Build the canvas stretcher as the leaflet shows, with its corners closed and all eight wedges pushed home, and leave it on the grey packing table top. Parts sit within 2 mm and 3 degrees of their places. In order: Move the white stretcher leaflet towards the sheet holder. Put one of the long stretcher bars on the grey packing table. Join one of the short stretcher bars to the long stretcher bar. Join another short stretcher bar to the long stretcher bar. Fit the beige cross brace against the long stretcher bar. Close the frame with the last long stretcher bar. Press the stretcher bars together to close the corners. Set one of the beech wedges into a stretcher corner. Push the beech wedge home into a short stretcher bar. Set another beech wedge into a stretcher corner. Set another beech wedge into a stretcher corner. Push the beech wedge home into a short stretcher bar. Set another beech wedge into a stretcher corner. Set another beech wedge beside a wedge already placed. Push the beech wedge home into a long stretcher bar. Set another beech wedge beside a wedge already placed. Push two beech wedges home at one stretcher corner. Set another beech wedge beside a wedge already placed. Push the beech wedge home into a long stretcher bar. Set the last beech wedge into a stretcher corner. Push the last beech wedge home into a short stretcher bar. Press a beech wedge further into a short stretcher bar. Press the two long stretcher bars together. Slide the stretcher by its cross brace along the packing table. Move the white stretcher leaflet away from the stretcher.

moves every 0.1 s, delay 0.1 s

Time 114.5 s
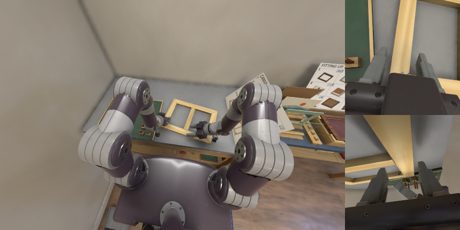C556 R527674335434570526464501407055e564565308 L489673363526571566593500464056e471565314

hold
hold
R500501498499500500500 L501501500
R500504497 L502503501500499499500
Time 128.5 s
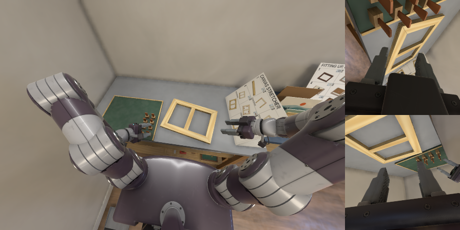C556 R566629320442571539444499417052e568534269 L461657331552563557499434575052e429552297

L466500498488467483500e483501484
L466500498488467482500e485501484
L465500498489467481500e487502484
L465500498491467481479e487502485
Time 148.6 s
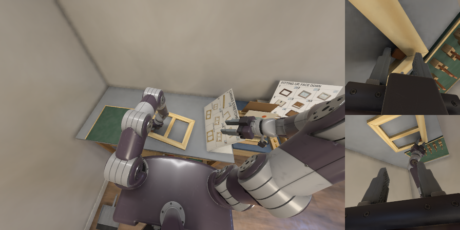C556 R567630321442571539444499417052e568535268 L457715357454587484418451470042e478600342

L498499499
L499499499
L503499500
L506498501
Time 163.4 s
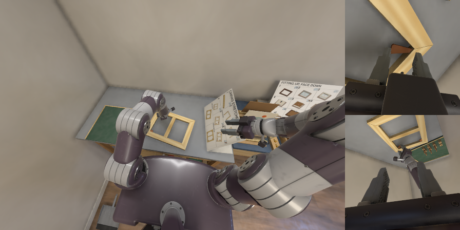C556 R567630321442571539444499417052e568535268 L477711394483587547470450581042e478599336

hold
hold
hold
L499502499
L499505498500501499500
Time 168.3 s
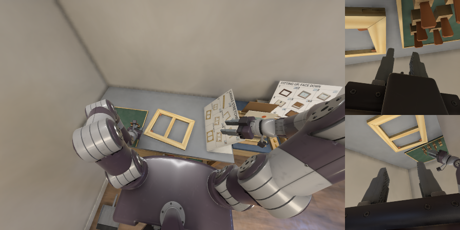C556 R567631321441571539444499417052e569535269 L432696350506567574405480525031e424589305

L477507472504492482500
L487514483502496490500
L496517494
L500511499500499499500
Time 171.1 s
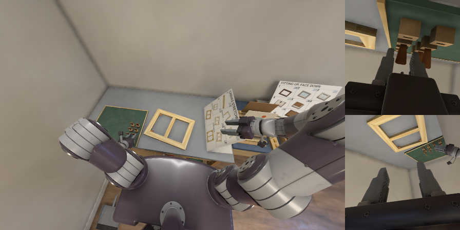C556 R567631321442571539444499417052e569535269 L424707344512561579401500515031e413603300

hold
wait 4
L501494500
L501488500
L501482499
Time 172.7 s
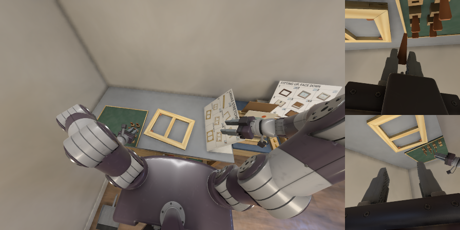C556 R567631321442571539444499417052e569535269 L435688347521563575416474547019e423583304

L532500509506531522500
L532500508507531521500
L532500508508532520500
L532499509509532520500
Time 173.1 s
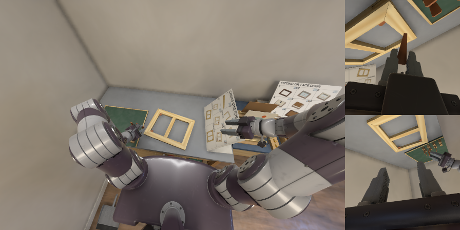C556 R567631321442571539444499417052e569535269 L448688352533566568457447573019e433582308

L531500508509532520500
L531500508510532519500
L531500508511532518500
L531500508511532517500
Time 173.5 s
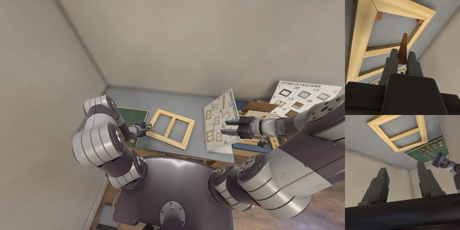C556 R567631321442571539444499417052e569535269 L462689356543569559511431572019e442581312

L530500508512532517500e520500504
Re500500500 L530500508513532516500e519502502
L530499508513532515500e518502503
L530499508514532514500e517501506
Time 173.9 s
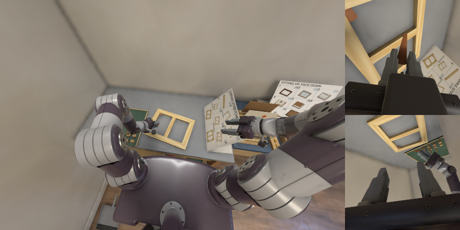C556 R567630321442571539444499417052e569535269 L476688360551571548557430542019e450581313

Re501500501 L530500508514533514500e516504505
L529500508514533513500
L529500508515533512500
L529500507516532512500
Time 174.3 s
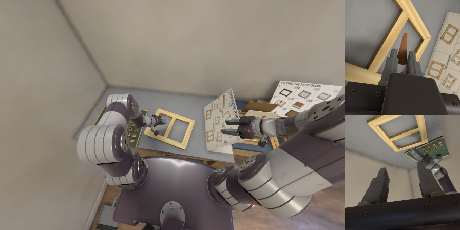C556 R567630321442571539444499417052e569535269 L489689363557573537580441494019e457583316

L529499507516532511500
L528500507516533510500
L528500508516533509500
L528500508516533508500
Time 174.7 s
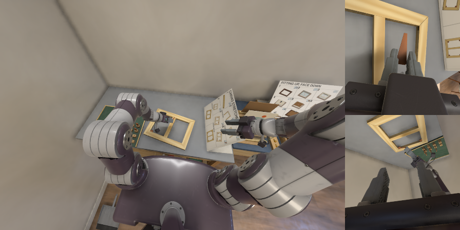C556 R567630321442571539444499417052e569535269 L502689367560576526573462443019e464585320

L528499508516533507500
L527500508517533507500
Re500500499 L526505508517532506500e515515507
Re500500501 L522520506514527504500e513527509
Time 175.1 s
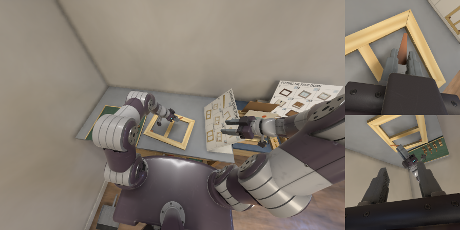C556 R567630321442571539444499417052e568535269 L514690371561578514537487408019e471589324

Re502500501 L517535504510520503500e511538511
L509541503506510501500
L501540501503503500500
L498532499
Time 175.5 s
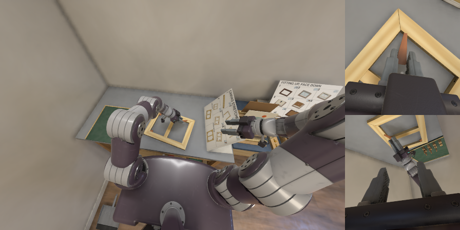C556 R567630321442571539444499417052e568534268 L521705373561579507512500401019e474605328

L498522499
L498511498
L498503499
hold
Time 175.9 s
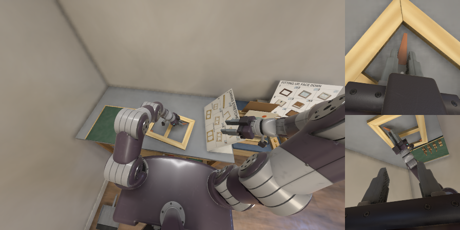C556 R567630320442571539444499417052e569534269 L521713373561579508512501401019e474611329

hold
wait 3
L499499498
hold
L499499499
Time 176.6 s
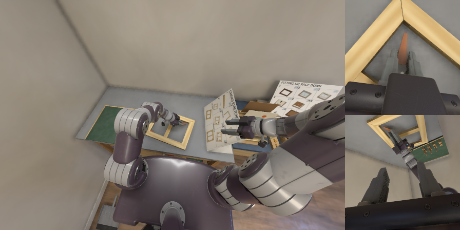C556 R567630321442571539444499417052e569534269 L520713372561579508513501401019e474611329

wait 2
L501500500
L503501501
L505502502
L506502502
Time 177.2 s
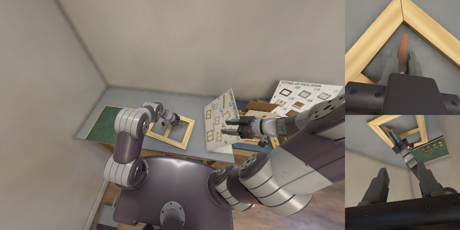C556 R567630321442571539444499417052e569534269 L521713373561579508513501401019e475612329

L507502502
L506501502
L504501500
L503500500
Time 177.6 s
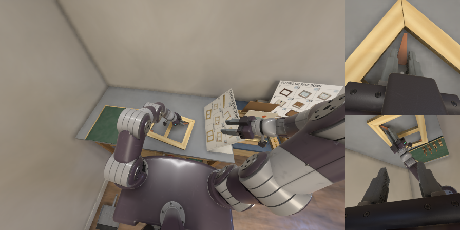C556 R567630321442571539444499417052e568534269 L524715374561579508513501401019e477613330

L503499499
L503499499
L503500499
L503500499
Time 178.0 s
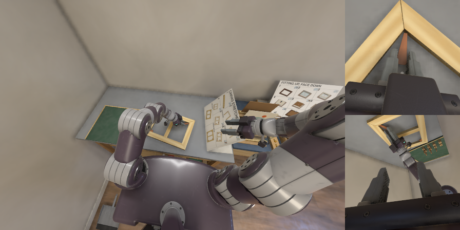C556 R567630321442571539444499417052e569534269 L526715374561579508513501401019e478614330

L503499499
L503499499
L504499498
L504499498
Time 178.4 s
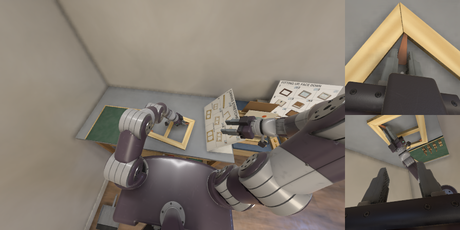C556 R567630321442571539444499417052e569534269 L528715374561579508513501401019e479614330

L503499499
L502499499
hold
L500499499
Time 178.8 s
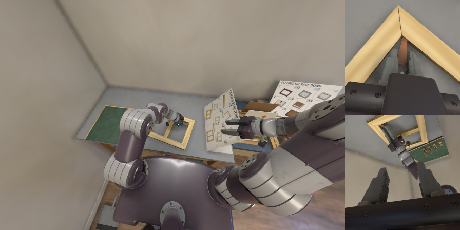C556 R567630321442571539444499417052e569534269 L529715374561579508513501401019e479614330

hold
hold
L500499499501500500510
L500499499501500500503
L499497499500500500500
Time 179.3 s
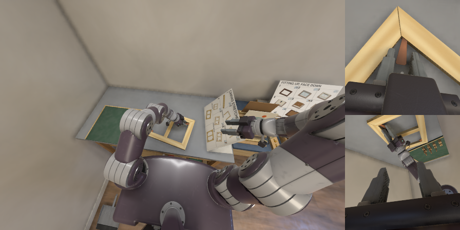C556 R567630321442571539444499417052e569534269 L529715374561579509513501401022e480614329

L498494499
L497490499
L496488499
L497489499497495500500
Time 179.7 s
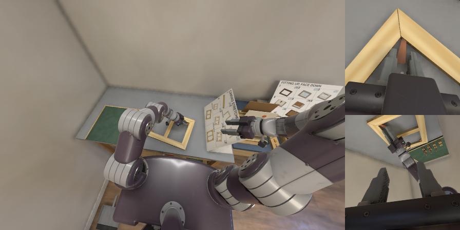C556 R567630321442571539444499417052e569534269 L528711374561579509513501401022e479610329

L499494499491485499500
L500498499486477498500
L501499499483471497500
L501499499481468497520e505495498
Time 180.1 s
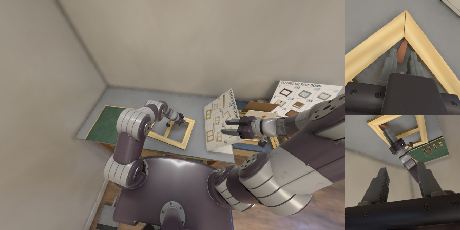C556 R567630321442571539444499417052e569534269 L529710374559579513543482411022e480607329

L500500498480467498500
L500500498480467498500
L500499499481467497500
L500499499481467497500
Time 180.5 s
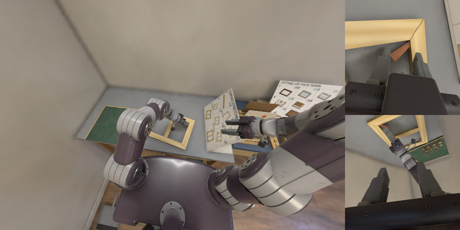C556 R567630321442571539444499417052e569534269 L529711373555582518577458452042e483604330

L500499499481467498500
L500500498481469498500
L500500497482471497500
L499500498485474498500
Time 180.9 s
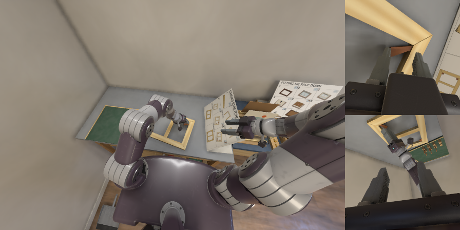C556 R567630321442571539444499417052e569534269 L529711373550585519586449505042e486601332

L499499498488479499500
L499499498492486499500
hold
hold
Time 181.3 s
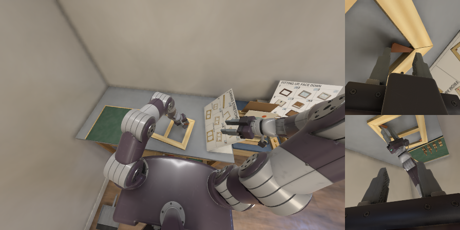C556 R567630321442571539444499417052e569534269 L529711372547586519581450531042e488599333

hold
L499502500
L499505500
L499506500500501499500
L500506500
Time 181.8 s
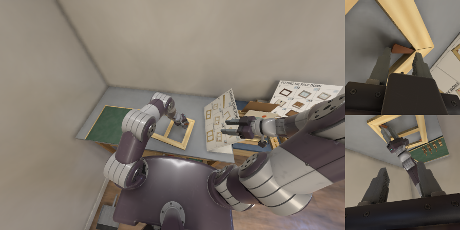C556 R567630321442571539444499417052e569534269 L529713373547586518581449530042e488601333

L501505500
L502502501
L502500502
L502499503
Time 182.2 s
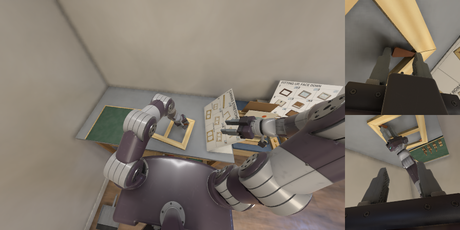C556 R567630321442571539444499417052e569534269 L530715373548586518581449529043e488603334

L503498504500500500500
L504499505
L505499505
L506499504
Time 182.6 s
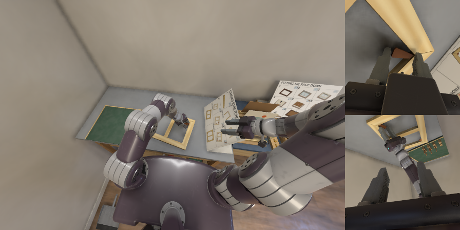C556 R567630321442571539444499417052e569534269 L532714375548586518581449529043e490604335

L506498502
L506498501
L505498500
L505498499
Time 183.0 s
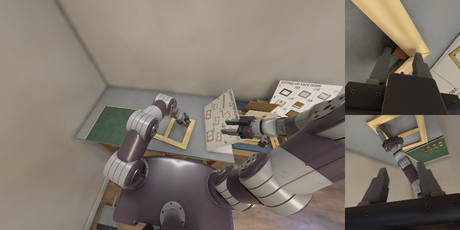C556 R566630321442571539444499417052e568534269 L534714376548586518581449529042e491604335

L504499498
hold
L501499499
L499499499
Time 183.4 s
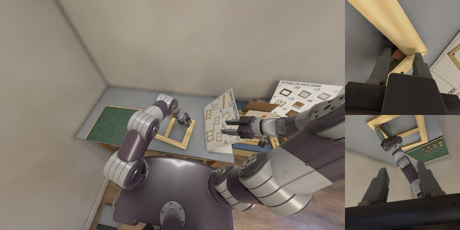C556 R567630321442571539444499417052e569534269 L536714376548586518581449529042e492604335

L496499498
L492497497
L490494496
L491492496e493493497
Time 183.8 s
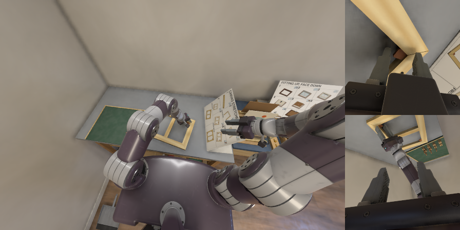C556 R566630321442571539444499417052e568534269 L534713375548586518581449529042e490603335

L494495496e497497498
Le498498500
hold
hold
